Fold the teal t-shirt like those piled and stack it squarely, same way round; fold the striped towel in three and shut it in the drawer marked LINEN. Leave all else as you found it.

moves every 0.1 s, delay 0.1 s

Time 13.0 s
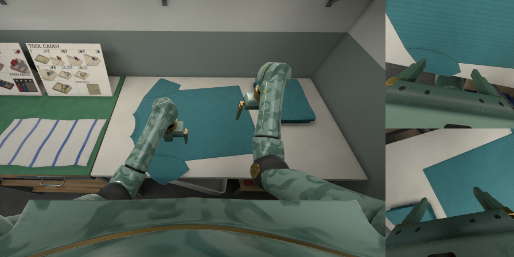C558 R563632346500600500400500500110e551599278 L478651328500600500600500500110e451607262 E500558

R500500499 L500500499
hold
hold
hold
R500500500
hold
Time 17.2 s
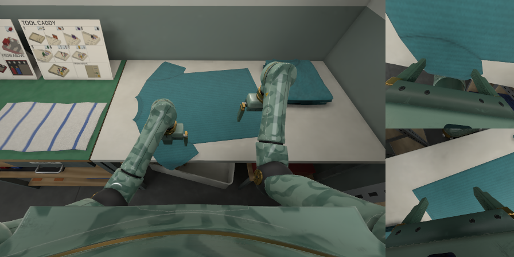C558 R563631341500600500400500500110e553601275 L478649324500600500600500500110e448608259 E500558

R503502501500495500496 L497501491502498496500
R505502500500494500500 L496500489502497495500
R505502500500493500500 L497499488503497494500
R505502501500492500500 L496500487503497493500
R506502502500492500496 L496500487503497493500
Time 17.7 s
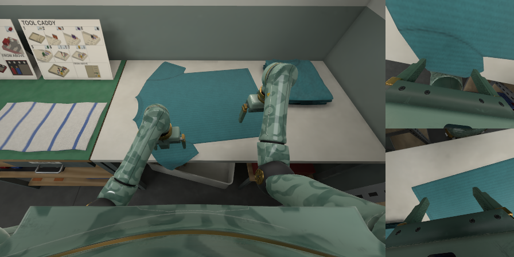C558 R564632342500600500400500491106e554601275 L477649319507600504600493503110e444611253 E500558

R506502502500492500500 L496500486503497493500
R506503501500491500500 L496500486503496492500
R507503501501491500500 L495500486504496492500
R507503501501491500495 L495500485504496492500
R507503501500490500500 L496500485504496491500
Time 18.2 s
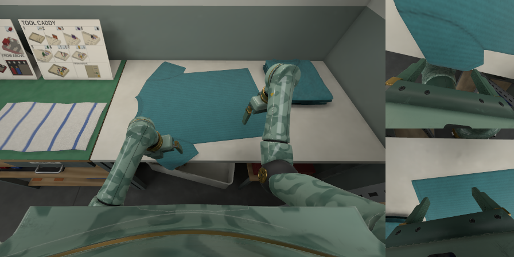C558 R568633343500600500404500473097e557601275 L474649311522597513597477509110e435613237 E500558

R508504502500489500497 L496500485504496491500
R508504502500489500500e509500501 L496500485504496491500
R507503502500489500497e510500500 L495499486504495490500
R508503502500489500500 L496499486504495490500
R508503502500488500496 L496500486505495490500
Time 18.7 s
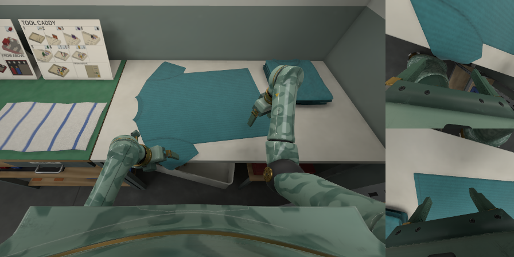C558 R572635344500600500411500455091e560600276 L472649304536591521591460514110e428612225 E500558

R509504502501488500500 L497499488505495490500
R509504502501488500497 L498499488505496490500
R508504502500488500500 L498499489505495489500
R508503502500488500497 L498499490505495489500
R509504502500488499500 L499499492505495489500
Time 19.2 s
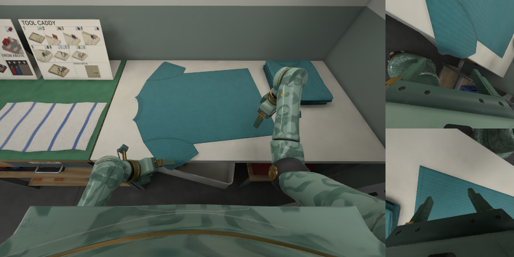C558 R577638345499600500423499436084e564600277 L471648297551580533579442518110e423607209 E500558

R509504502500488500497 L499499494505495490500
R509504502500488500500 L499499495505495490500
R509504502501488500496 L501499496506495489500
R509504502500488500500 L501500497506495489500e502494486
R509504501500488500497 L501501498505495489500
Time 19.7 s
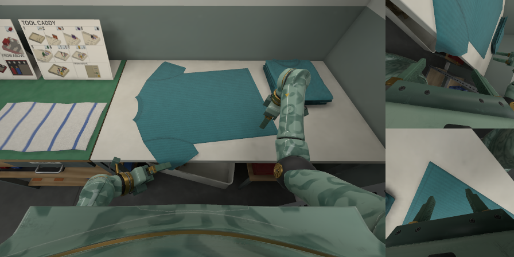C558 R582640347500600500442500418074e568599278 L470648294563562547562424517110e422602197 E500558

R508504502500487500500 L502502498505495489500
R509504502500488500497e509498500 L501504498505495490500
R508503502501489500500e509498500 L500506498504495490500
R508504502501488500497 L501507498505495490500
R508504502500488500500 L501508498505495490500
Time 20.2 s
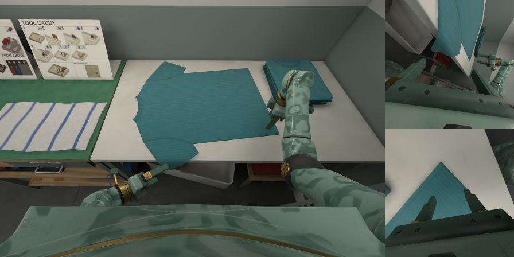C558 R586643348500600500461500408068e572598278 L471650293568546557546413516110e422600194 E500558

R508503502500489500497 L501508499504496490500
R508503502500489500500 L501509499504496491500
R508504502500489500500 L500509499505495491500
R507503502500490500500 L501509499505496491500
R507503501500491500495 L501509500504496492500
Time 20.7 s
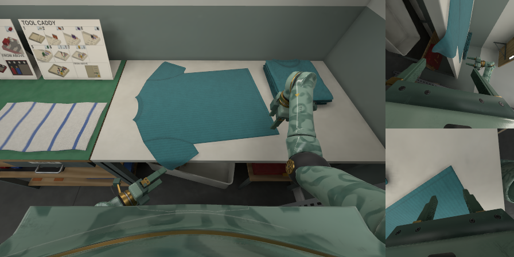C558 R591645349500600500482499402062e575597279 L471655292570528566528405511110e429601194 E500558

R506503502501491500500 L501510500504496492500
R506503502501491500500 L501510500503496492500
R506502501500491500500 L501510500503497493500
R506502501500492499496 L501509500503497493500
R505502501500493500500 L501509499503497494500
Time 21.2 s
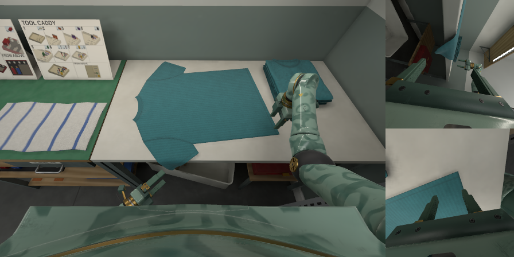C558 R595647350500600500501500400053e577595280 L471661293568510573511401504110e439605200 E500558

R505502501500493500500 L501508500503497495500
R505502501500494500500 L501507500502497495500
R503502501500495500500 L501506500502498495500
R502500500500497500500 L501503500501499497500
R501500500
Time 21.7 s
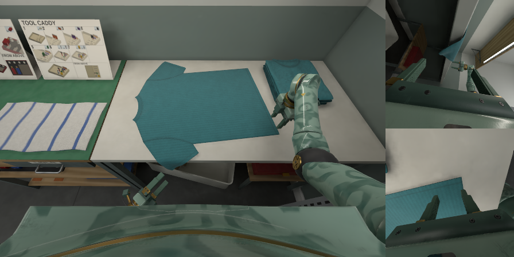C558 R597648350500600500512500401053e578594281 L472665292564501577501400500110e442608205 E500558

hold
hold
R499501499 L504500507
R499503499 L508500515
R500504499 L510500517
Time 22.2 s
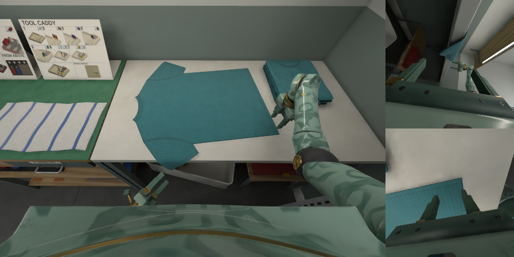C558 R597649350500600500513500401053e578594281 L473665295564500577500400500110e444609208 E500558

R500505499 L509500515
R499505499 L508499514
R499505499 L508499513
R499506499 L507499512
R499506498 L505500509e498502507
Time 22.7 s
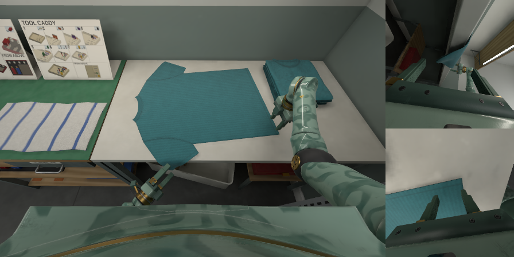C558 R597652350500600500513500401053e577595281 L478665303564500577500400500110e446610213 E500558

R499506498 L504500507e497502506
R500506499501500499500 L503499506
R500505499 L503499504
R500505499 L502498502
R500504499 L501496501
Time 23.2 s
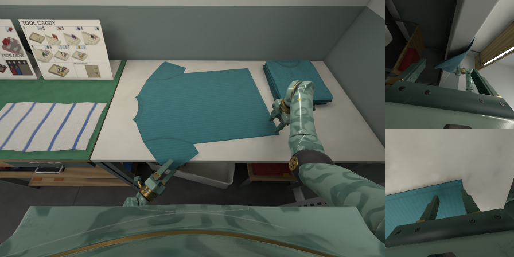C558 R596655349500600500513500401053e576596280 L480665306564500577500400500110e445611215 E500558

R499504499 L500493500
R499504499 L499491500
R500503499 L500490499500501500493
L500491497
R499501499 L500493495501500500494
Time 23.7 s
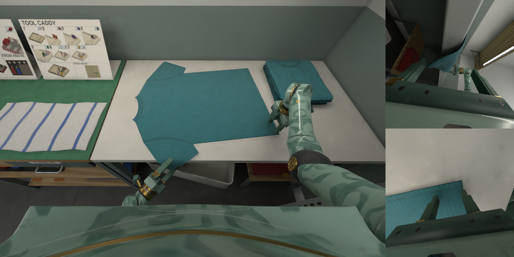C558 R596657349500600500513500401053e576596280 L480660306565501576500400501103e444610211 E500558

L500494494
R500500500 L500494493500500500494
L501495493
R500500500 L501495495500500500490
L501495497
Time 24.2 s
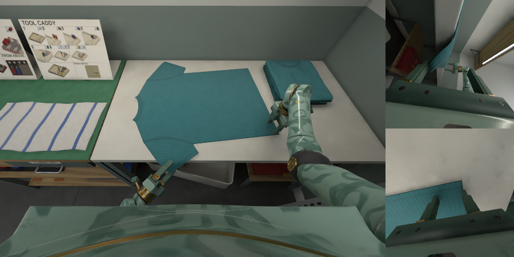C558 R596658349500600500513500401053e575596280 L480657303565501576501400500081e445608207 E500558

L501495499500500500489
L502495501
R500500500 L502496502501500500490
L502497502
L502498502500500499490
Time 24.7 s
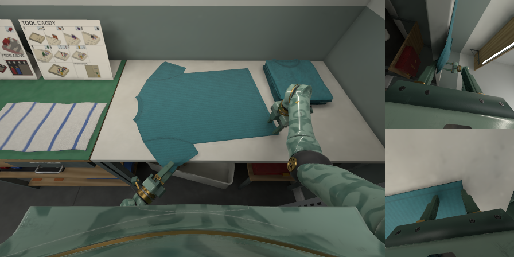C558 R596658349501600500513500401053e575596280 L481655303565500576501400500060e445608206 E500558

L503498502
L502499503
L501499502
hold
hold
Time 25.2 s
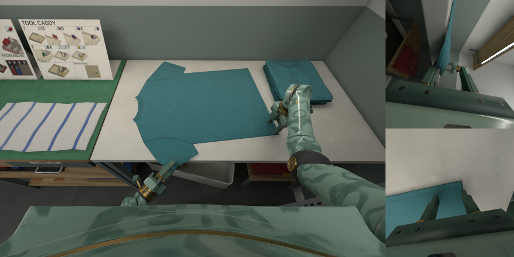C558 R596658349500600500513500401053e575596280 L482655304565500576500400500050e445608207 E500558

L500500500500500500497
L500500502
L500500504500500501496
L499500504
L499501503500500500491
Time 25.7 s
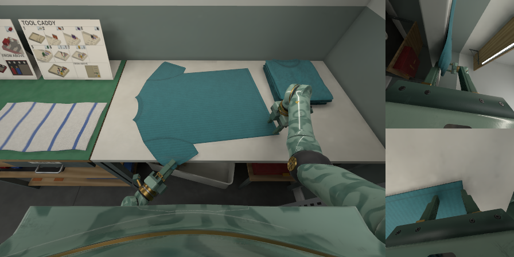C558 R596658349500600500513500401053e575596280 L482655306565500576501400500044e445608207 E500558

L500502501
L500502500500499500491
L500502500
L500503499500500500490
L500504500
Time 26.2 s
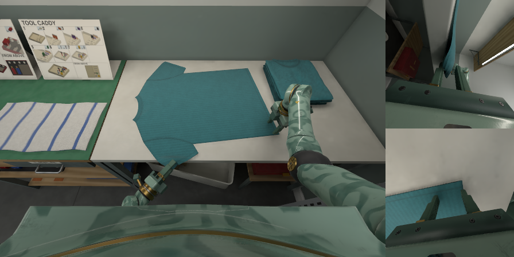C558 R596658349500600500513500401053e575596280 L482656306564500577500400500016e446609209 E500558

L500505500500500500492
L500506500500500500492
L500506499500500500495
L500504499
L500502500
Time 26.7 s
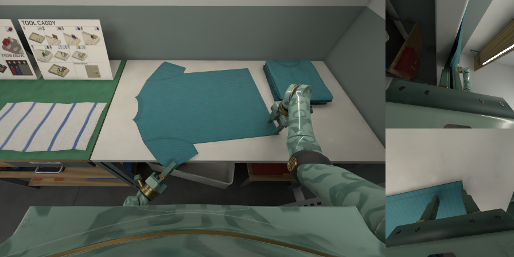C558 R596658349501600500513500401053e575596280 L482659306564500577500400500003e446609211 E500558

hold
L499500500
hold
L500500500
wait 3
R500500500
R500502500
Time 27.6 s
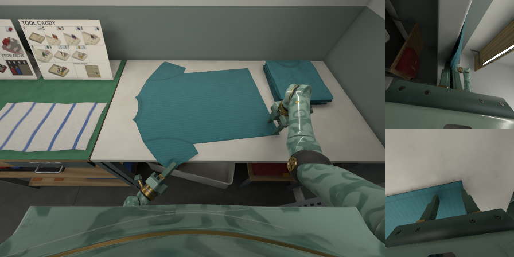C558 R596658349501600500513500401053e575596280 L482659306564500577500400500003e446609211 E500558

R500503500
R500503499
R500503499
R500504500500499500494
R500503501
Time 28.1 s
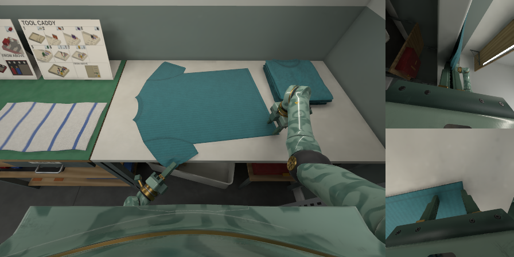C558 R596660349500600500513500401052e575596281 L482659306564500577500400500003e446609211 E500558

R499503501500500500493
R499503502
R499503502
R500503503500500500497
R500503503500500500490
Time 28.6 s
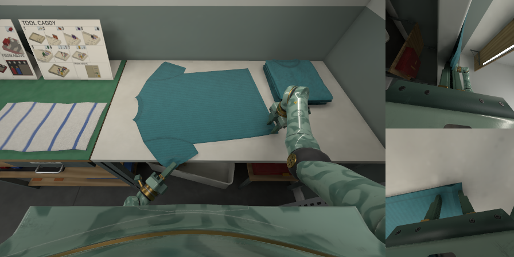C558 R596661350500600501514501401037e575594283 L482659306564500577500400500003e446609211 E500558

R500503502
R499503501
R499503502499500500497
R500503502499500500490
R500503502500500500496
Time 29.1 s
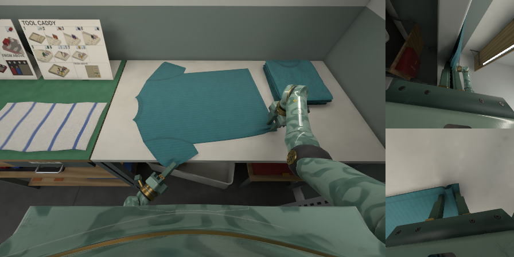C558 R596661352500600501514501401026e575593284 L482659306564500577500400500003e446609211 E500558

R500503501
R500503502500500500496
R500503502499500500490
R499503502
R499503501500500500487
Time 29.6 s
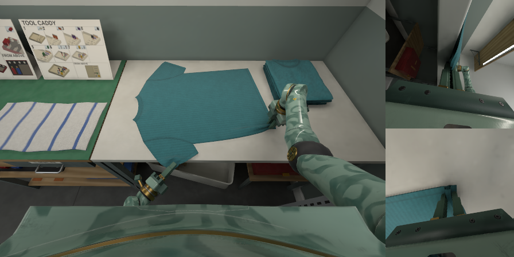C558 R596661353500600500513500401013e575591286 L482659306564500577500400500003e446609211 E500558

R500503503
R500503503
R500503503
hold
hold
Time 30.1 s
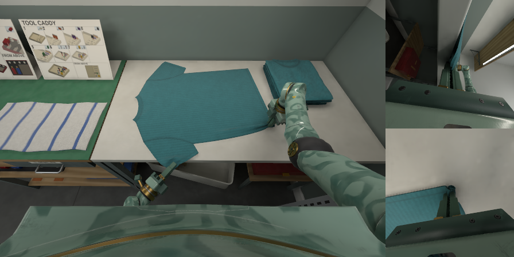C558 R596661355500600501514501401003e575590288 L482659306564500577500400500003e446609211 E500558

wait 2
R500502499 L500499500499500500500
R500501499 L500498499498500500500
R499500498499500500500e496501500 L500498498497501500500
R499499497e494502500 L500498498496501500500
R500498496 L499497498497500500500
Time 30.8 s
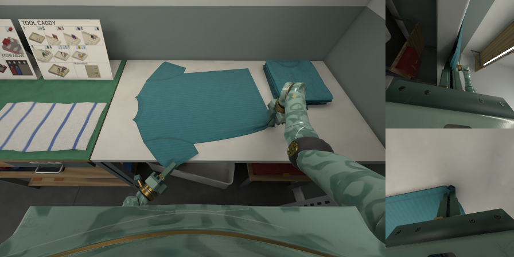C558 R595660354500600500513500401003e573591287 L482659306565503576500400504003e445609209 E500558

R500498495 L499497497497500500500
R500498494499501501500 L499497496496500500500
R500498494 L499497496495501500500
R500497493 L499497495492501499500
R500498493503501501500 L499498494488501499500
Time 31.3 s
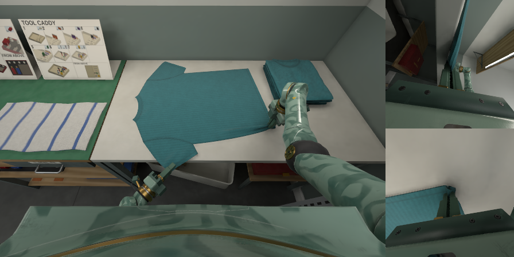C558 R595659352500600498513498401003e573593284 L481657304565510575500401512003e441607204 E500558

R500499488 L499498491487501500500
R500498486500501500500 L498497490486501500500
R500498483 L497497489485501499500
R500499482500501500500 L497497488484501499500
R500499481500502500500 L498497487484502500500
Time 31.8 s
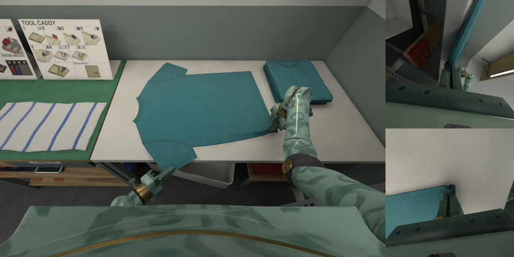C558 R595658344500600500511500401003e572600275 L480656299567529569500408539003e423604201 E500558

R500499481 L498497486484502500500
R500500482499501500500 L497497487485501499500
R500500483499501500500 L498497488485501498500
R500499482500501500500 L499498488485501499500
R500499482500501500500 L497499489485500500500
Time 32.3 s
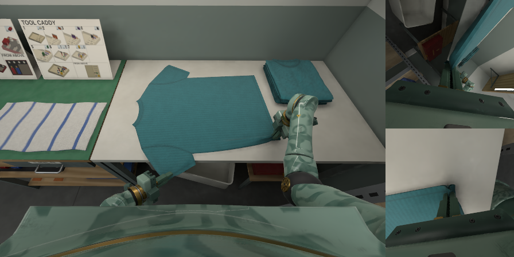C558 R595658334500600500509500400003e571605265 L479654292569546556500423563003e408599203 E500558

R500500483500502500500e504506483 L497499489485500499500
R500500483e504506483 L497498489485501499500
R500499483499501500500 L497499488486501499500
R500499483499501500500 L498499488486501499500
R500500483500501500500 L498498489486501499500
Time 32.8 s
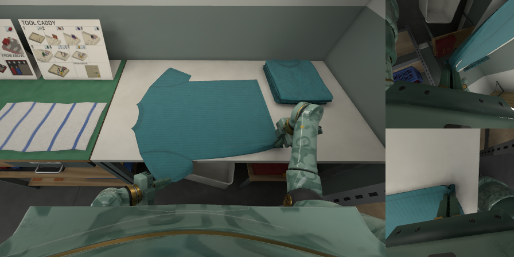C558 R595657326500600500506500400003e572608258 L478654286570558542500441581003e409599202 E500558

R500501483500502500500 L498499489486501499500
R499500484 L498499489488501499500
R499500484 L498499489490501499500
R500500484500501500500 L498499489491500499500
R500500485 L499499490491500499500
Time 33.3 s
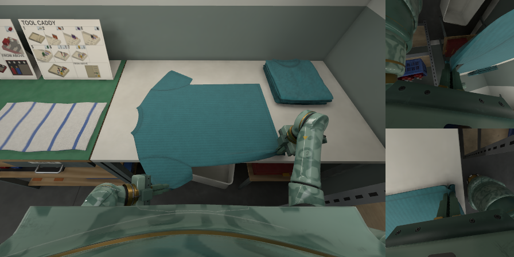C558 R595657316500600500504500400003e571611248 L477653279571565526500463593003e404597204 E500558

R500500485500501501500 L499499490492501499500
R500500486 L498499491492501499500
R499500487499501500500 L499500491492500499500
R499500487499502500500e502501488 L499500491493500499500
R500500487e502501487 L498499491494501499500
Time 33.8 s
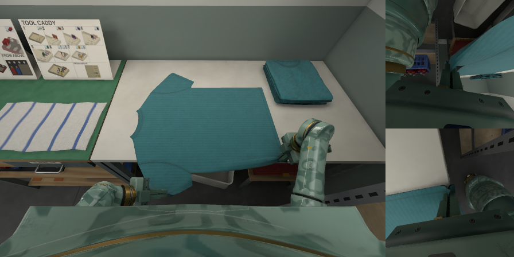C558 R594657308500600499502499400003e571612241 L476653274573567515500478597003e401596206 E500558

R500500488500501500500e500501488 L498499491494501499500
R500499490 L499500493494500499500
R500500490 L499500494494500499500
R500500491500501500500 L499500494495500500500
R500500492 L499500494496500500500
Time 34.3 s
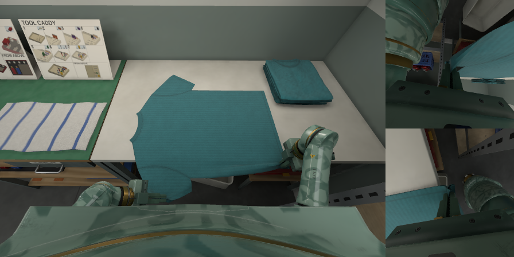C558 R594657302500600500501500400003e570612235 L475653270574567508500489599003e398595207 E500558

hold
hold
R500500500
hold
hold
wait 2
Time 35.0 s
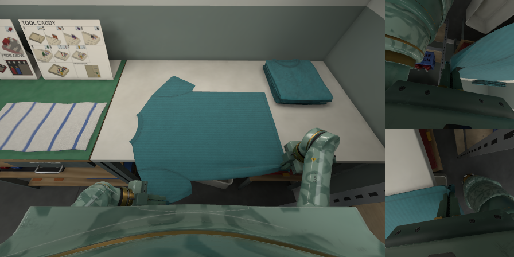C558 R594657300500600499500499400003e570613234 L475653269574567506500491600003e398595207 E500558

R500498501 L500494504
R500496502 L500489508
R500495503 L500486510e498502507
R500496503 L500485511e498502508
R500496504 L500485512e496501511
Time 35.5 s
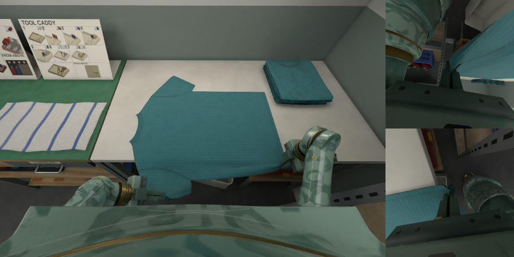C558 R594656301500600499500499400003e571612235 L475648273574567506500491600003e397595209 E500558

R500495504 L500484513e495501513
R500494504 L500484514e496501514
R500494504 L500483515e496501515
R500495504 L500483515e495501516
R500495505 L500482516e495501517
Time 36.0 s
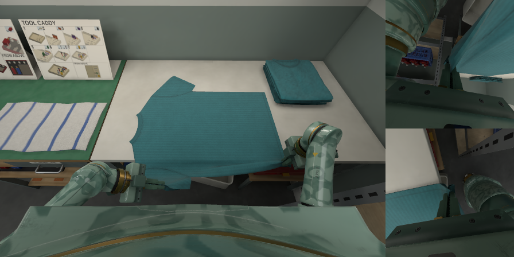C558 R594653304500600499500499400003e574612237 L475638281574567506500491600003e394596218 E500558

R500494506 L500482517e496501518
R500494505 L500483517e497501519
R501494505 L500483517e497501520
R500494506 L500482518e497500521
R500494506 L500482518e498500522
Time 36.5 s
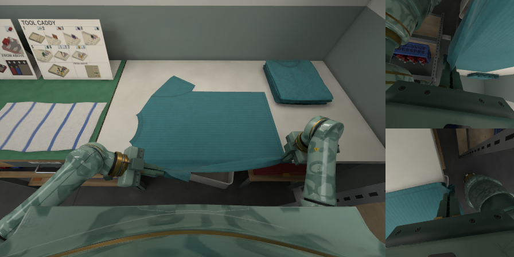C558 R594650307500600499500499400003e577611240 L475629291574567506500491600003e392596229 E500558

R500494506 L500483519
R500494506 L500484520
R500495507 L500485520
R500495508 L500486521
R501495508499500500500 L500487522500500501500
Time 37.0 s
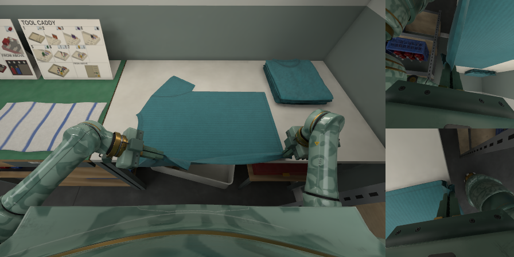C558 R594647311500600499500499400003e579610244 L475620302574567506500491600003e392595242 E500558

R501495509498500500500 L500487522500500502500
R500496510497500500500 L500488522501500502500e505498523
R500496510 L500491523501500502500e508499522
R500497509498500500500 L500494524500499502500e508499522
R499499509496501500500 L500499524501499503500
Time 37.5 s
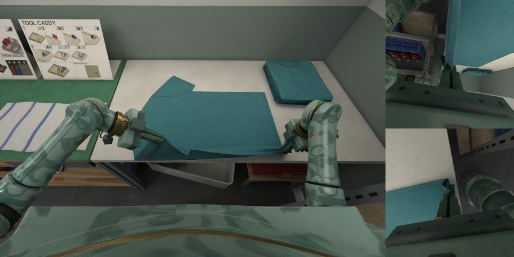C558 R594645316500600495501495400003e583608249 L475615313571570506501491600003e394594252 E500558

R500500509495501500500 L500504524501499503500
R500501509495500500500 L500507525501499503500
R500501508496500500500 L500510525501500504500
R500502508496500500500 L500512525501500504500
R500502507495500500500 L500513524501499503500
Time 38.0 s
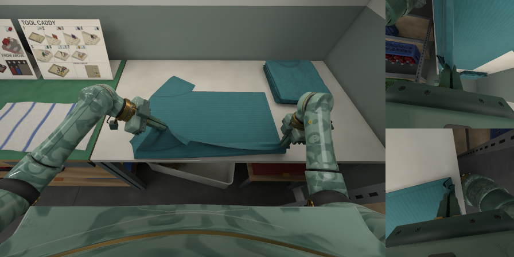C558 R594646321500599485500485401003e586605259 L475619329566574507501490599003e400594265 E500558

R500502507495500500500 L500514523501499503500e516503513
R500502507495500500500 L500515522501499503500e517503512
R500503506495500500500 L500516522501499503500e516502512
R500503506496500500500 L500518521501499504500
R500504506496500500500 L500519520501499504500
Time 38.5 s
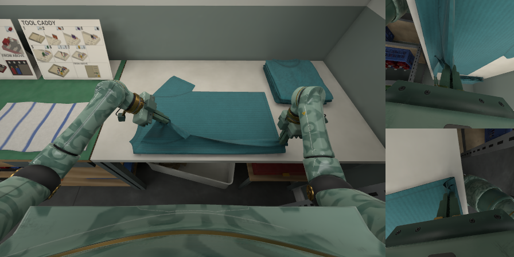C558 R594648325500597476500476403003e586601267 L475628341562578509500489599003e409595272 E500558

R500504505496500500500 L500520519501500503500
R500504505496500500500 L500520518501500503500
R500503504496500500500 L500519517501499503500
R500503504496500500500 L500517516501499503500
R500504503496500500500 L500517514
